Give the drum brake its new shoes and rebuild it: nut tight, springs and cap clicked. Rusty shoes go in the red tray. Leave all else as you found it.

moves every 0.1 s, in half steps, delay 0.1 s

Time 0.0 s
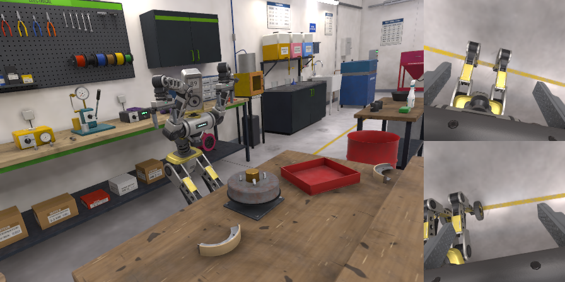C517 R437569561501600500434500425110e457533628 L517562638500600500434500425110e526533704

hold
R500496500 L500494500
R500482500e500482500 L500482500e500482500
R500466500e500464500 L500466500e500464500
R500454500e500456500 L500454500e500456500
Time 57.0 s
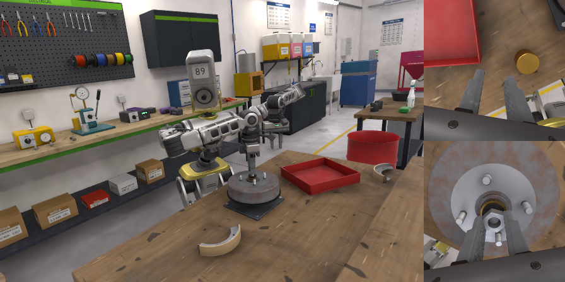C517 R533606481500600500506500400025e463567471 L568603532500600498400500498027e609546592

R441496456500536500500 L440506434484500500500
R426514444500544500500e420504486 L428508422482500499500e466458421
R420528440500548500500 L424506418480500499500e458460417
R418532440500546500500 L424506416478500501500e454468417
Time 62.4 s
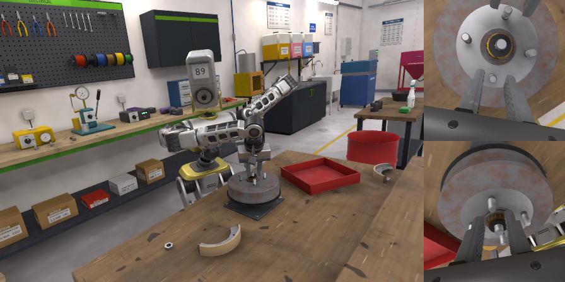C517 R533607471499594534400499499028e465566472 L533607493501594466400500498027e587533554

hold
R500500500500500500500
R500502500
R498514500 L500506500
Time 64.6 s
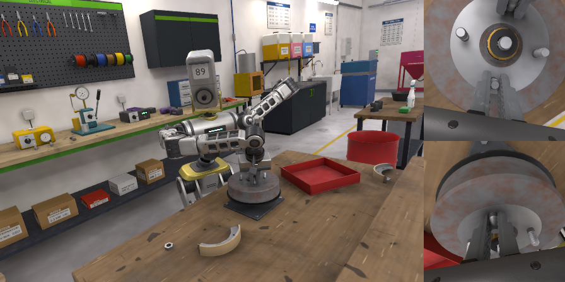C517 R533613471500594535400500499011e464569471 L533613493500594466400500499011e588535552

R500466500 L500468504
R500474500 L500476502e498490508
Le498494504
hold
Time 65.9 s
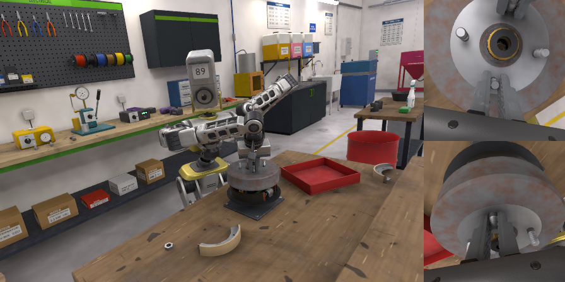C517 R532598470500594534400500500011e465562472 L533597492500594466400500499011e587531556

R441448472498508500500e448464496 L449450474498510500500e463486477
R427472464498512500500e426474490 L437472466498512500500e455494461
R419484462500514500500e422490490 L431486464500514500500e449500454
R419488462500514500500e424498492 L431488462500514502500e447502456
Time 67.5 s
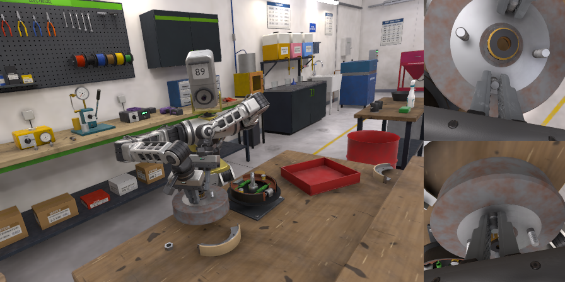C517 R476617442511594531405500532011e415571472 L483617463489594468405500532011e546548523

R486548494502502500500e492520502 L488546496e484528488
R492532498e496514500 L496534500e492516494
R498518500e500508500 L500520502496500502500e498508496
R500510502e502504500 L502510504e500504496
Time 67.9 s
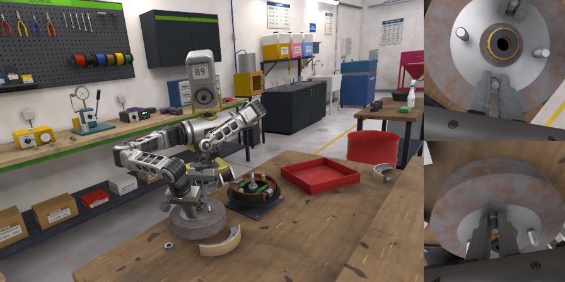C517 R474627441511594532406500533011e414575472 L482627462489594468406500533011e543554521

R500506502e504502498 L502506504
R500504500e504502498 L502504504
Re504498498 L502498502
hold
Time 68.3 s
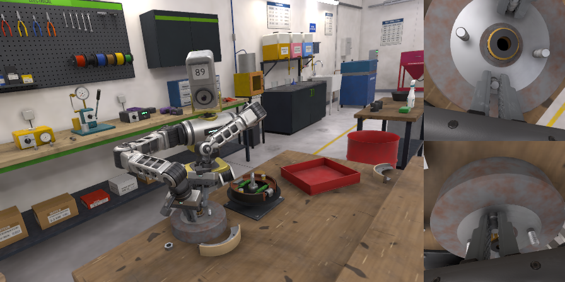C517 R474630441511594532406500533011e414575472 L482630462489594468406500533011e543555520

hold
hold
R500490500 L500492502500500500500
hold
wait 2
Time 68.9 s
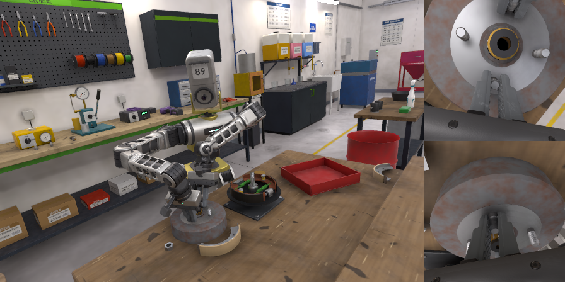C517 R474630441511594532406500533011e414575472 L482630462489594468406500533011e543555520

R502498504500500500517 L502498504500500500517
hold
hold
hold
hold
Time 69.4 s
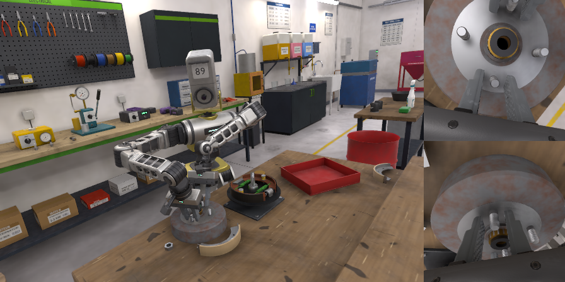C517 R474629442511594532406500533028e414575472 L482629462489594468405500533028e544555520

R498494500 L500494500
R498482500 L500480500498500500500
R500460500500502500500 L504454502
R500438500498504500500 L510428508
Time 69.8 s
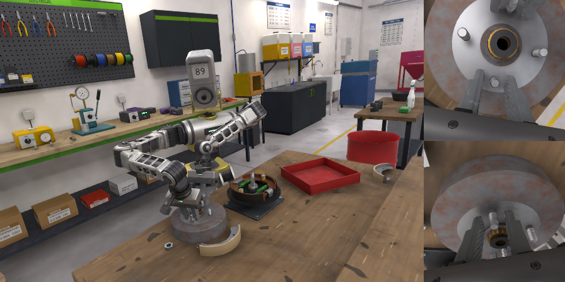C517 R474627442511594532406500533028e414574472 L482626462489594467405500533028e545553521

R500444496486518506500 L524412515500502500500e529452521
R500464492472538515500 L537410521502502500500e543448527
R498480492467548519500 L555420534510512496500e555462526
R496488492469546519488 L569436544520528491500e559480522
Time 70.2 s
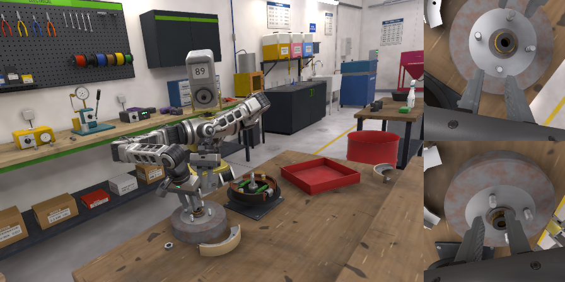C517 R474616441509598516414500551028e411568475 L488607466488594469406500534028e554543526

R496494492478536515500 L581452550524534489500e561488522
R498496494486522512500 L586462555522530489488e563490526
R498498498494512506500 L592476557522532485500e559494526
R498498500498504502500 L596490557525536481500e551500522
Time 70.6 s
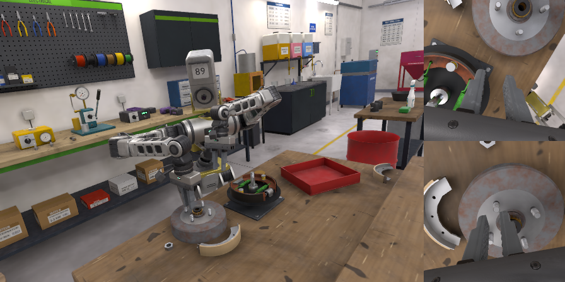C517 R473615439500600500428500569016e411566475 L506597478491599486417500555016e568541532

L587520551520530485500e551510520
L573554542512518490500e554520518
L551576530506508494500
L526584517
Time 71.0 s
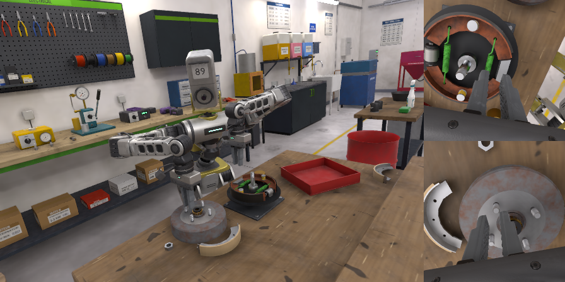C517 R473615439500600499429500570016e411566475 L523604488499600499428500570016e579544536

L510572506
L504548500
L500524500
hold
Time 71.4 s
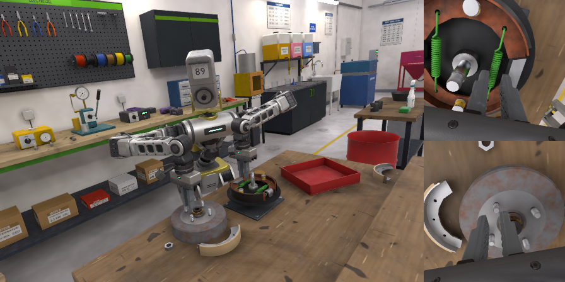C517 R473615439500600499429500570016e411566475 L526617489500600500428500570016e581550534

hold
L500512500
L502524498e498504496
L502530500
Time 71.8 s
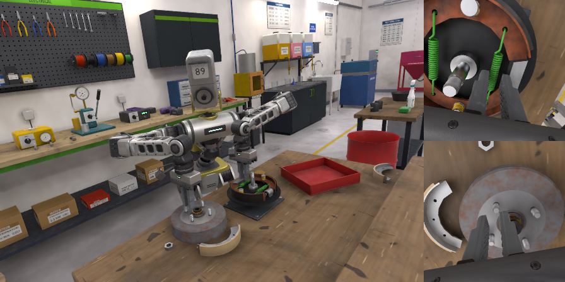C517 R473615439500600499429500570016e411566475 L526620489500600500428500570016e581550534

L500526500
L500516500
L500506500
hold
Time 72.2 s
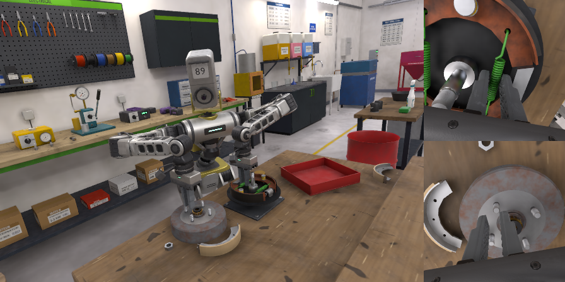C517 R473615439500600500429500570016e411566475 L526624489500600500429500570016e581552533

hold
L500500500500500500484
hold
hold
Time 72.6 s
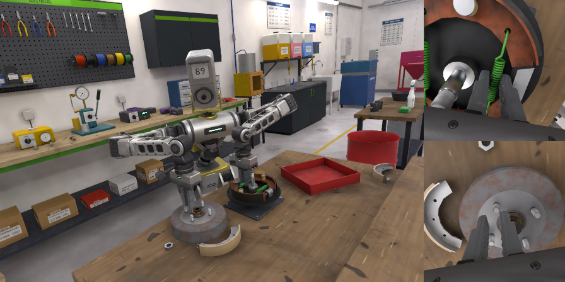C517 R473615439500600499429500570016e411566475 L526624489500600500428500570011e581552533

hold
L502498498
L502492498
L502482498
L500468498
R502498502 L502450498
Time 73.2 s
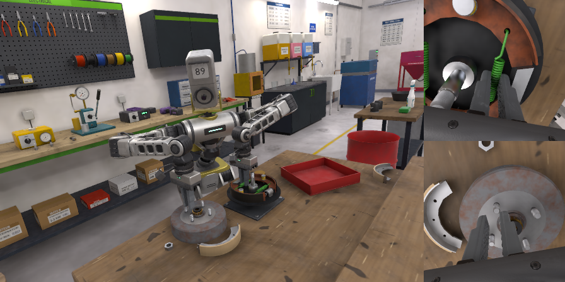C517 R473615439500600500429500570016e411566475 L526622489500600500428500570011e581551534

R504488504 L506434500
R510476504 L512424494e499466518
R528460515 L528420487e503468522
R549454527 L549430479
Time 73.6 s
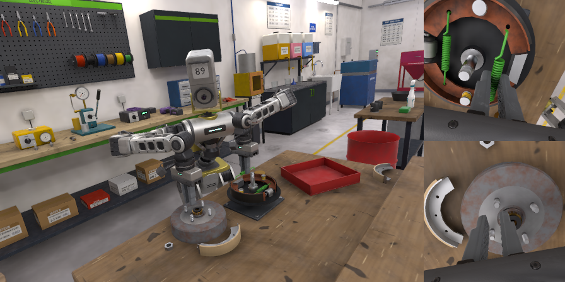C517 R476610441500600500429501570016e413564474 L529606488500600500428500570011e581545538

R573464536 L571464470
R587478543 L585498460
R591486547e568476486 L591526459
R593488547e570474490 L589542461
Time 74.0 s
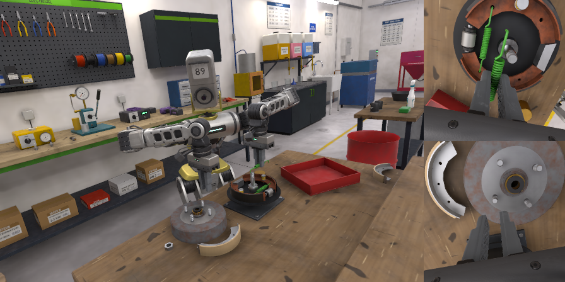C517 R494604450500600499429500570016e426559471 L546604480499600500429499570011e587548540

R591488547 L583550464
R591488547 L579554464
R591488547 L579560464e510534494
R593488547 L575564466
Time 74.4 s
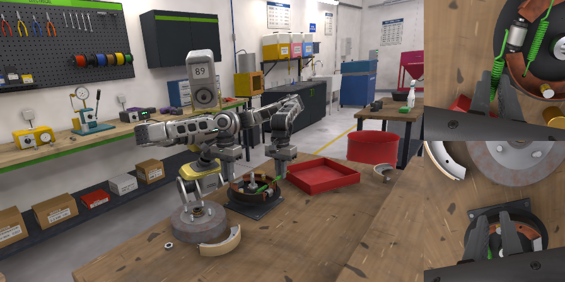C517 R514601460500600499429500570016e443555470 L565616473499600500428499570011e591556540

R593488547 L571566468
R591494547 L569568468
R583518542 L563568472
R573544536 L553566476
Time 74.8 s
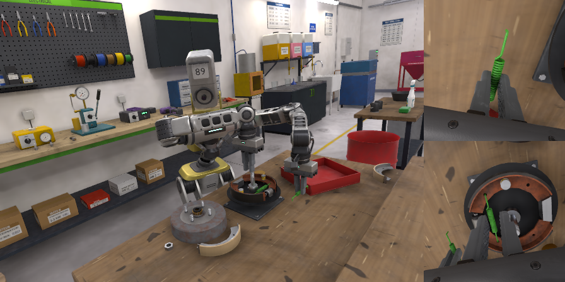C517 R533601471500600499429500570016e462555474 L580631466499600500428499570011e591566537

R549566523 L532554485
R526576513 L512538494
R510560506e508522496 L500524498e496506496
R504536504 L498516498
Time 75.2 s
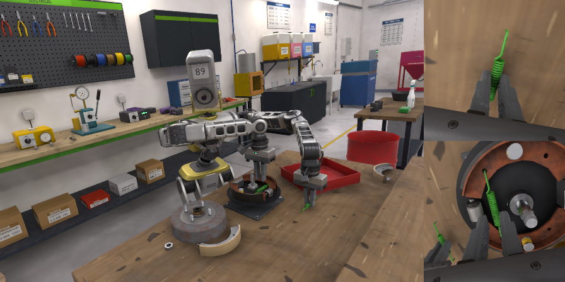C517 R541616474500600499429500570016e469561474 L584640464500600500429500570011e590572535

R502516502 L500506500
R500506500
hold
hold
R498510498502500500500 L500500500
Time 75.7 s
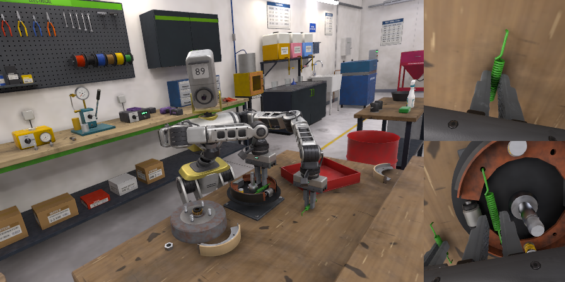C517 R541618474500600499429500570016e469561474 L584641464500600500428500570011e590572535

R498522498
R500530500
R500528502
R500516500
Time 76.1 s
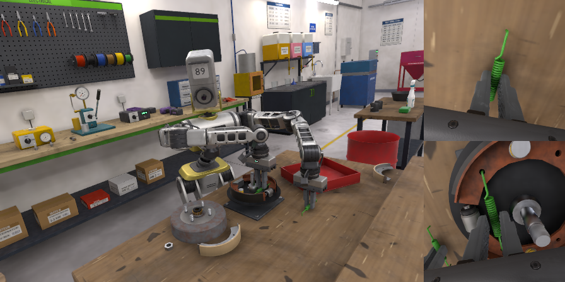C517 R541623474500600500429500570016e469564473 L584641464500600500428500570011e590572535

R500506498
hold
hold
R500500502500500500484
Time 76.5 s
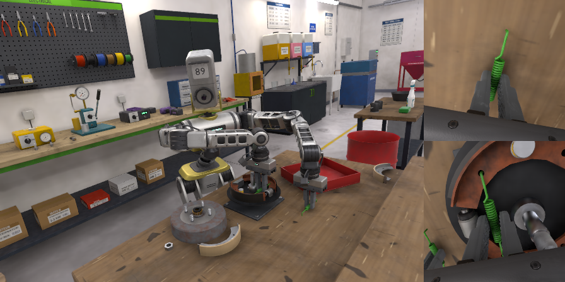C517 R541624474500600500429500570016e469565473 L584641464500600500428500570011e590572535

hold
R500500500
hold
L500500500500500500515
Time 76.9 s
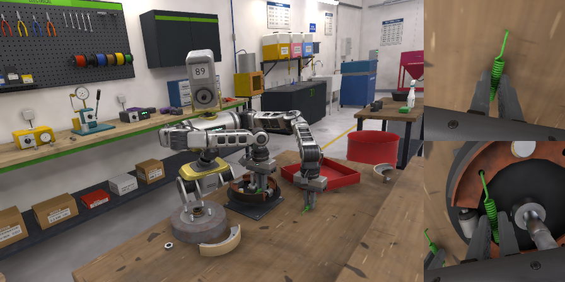C517 R541624474500600500429500570011e469565473 L584641464500600500428500570011e590572535

hold
hold
hold
R498498502
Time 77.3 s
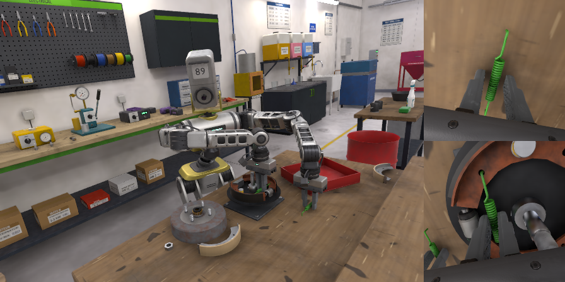C517 R541624474500600500429500570011e469565473 L584641464500600500428500570026e590572535

R498492502
R498482502 L500498500
R498466502 L500486502
R496446500 L498470502
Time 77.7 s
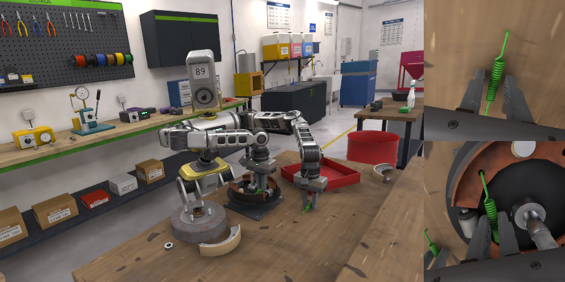C517 R541624474500600500429500570011e469564473 L584641464500600500428500570026e590572535

R488426492 L490446508
R477430479 L482432513
R453440461 L467424527
R432460444 L453424541e515446528
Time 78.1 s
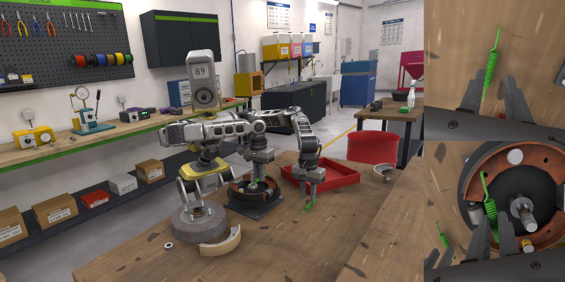C517 R537609471500600500429500570011e463557473 L581629466500600500428500570026e592564538

R422482434 L443432546e513446532
R418496432 L436442552e509454528
R418504432 L432452556e507462526
R418504432 L428460558e505468522
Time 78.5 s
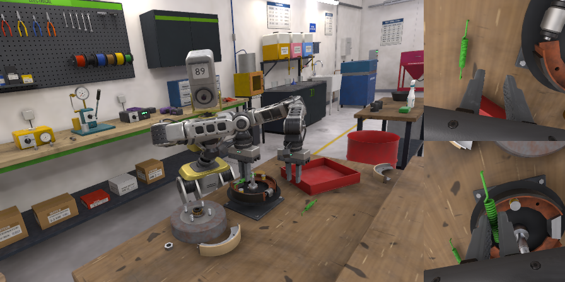C517 R520605457500600500429500570011e447558470 L568614477500600500428500570026e595554545

R418508432 L424474562e503472518
R418512432 L424488562e500476514
R418518432 L432512554
R418522434 L445530544
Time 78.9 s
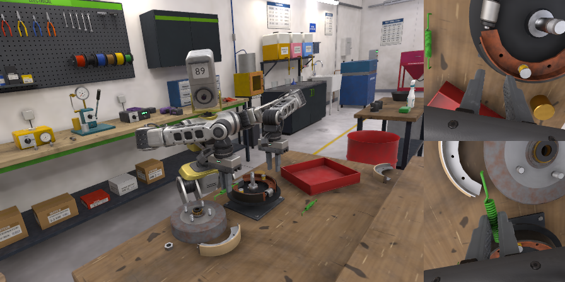C517 R502607441500600500429500570011e434561469 L552610490500600499428501570026e595549548

R420522434 L467534527
R420520432 L486528512
R420522434 L496518502
R420524434
